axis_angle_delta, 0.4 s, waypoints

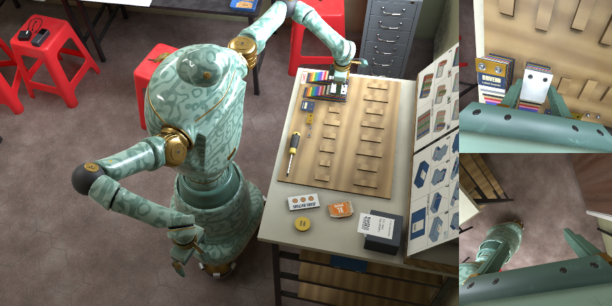R 317 -474 228, 0 0 -100, 0 -100 0, 110. L 380 492 70, 0 0 -100, 29 -96 0, 51. Base. Camera 871 -901 1701, -36 45 -82, 85 51 -9

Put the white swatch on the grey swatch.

right position: 0.0 0.0 0.0
left position: 0.0 0.0 -0.3; gripper: 4.2
base: 0.0 0.0 0.0
